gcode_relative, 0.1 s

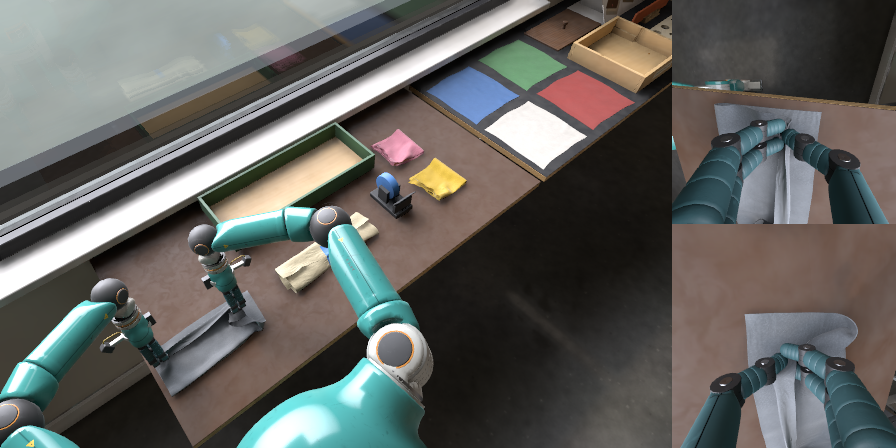R 529 -91 29, -25 1 -97, -97 2 25, 0, tips 0 -5 143, 12 4 145, -12 7 146. L 527 130 30, -26 -1 -97, 97 0 -26, 0, tips 0 7 143, 12 -7 145, -12 -7 146. Base. Camera -88 33 1119, 48 -36 -80, -62 -78 -2

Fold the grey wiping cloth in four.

T1 G91 G1 X1.3 Y0.2 Z0.0 A0.0 B0.0 C0.0 S14.2
T1 M100 (thumb) 0.0 -5.8 0.9
T1 M100 (index) 0.0 3.5 0.2
T1 M100 (middle) 0.0 4.9 -0.1
T2 G91 G1 X1.8 Y1.1 Z-0.1 A0.0 B0.0 C0.0 S14.7
T2 M100 (thumb) 0.0 3.8 0.0
T2 M100 (index) 0.0 -3.7 0.2
T2 M100 (middle) 0.0 -3.1 -0.2
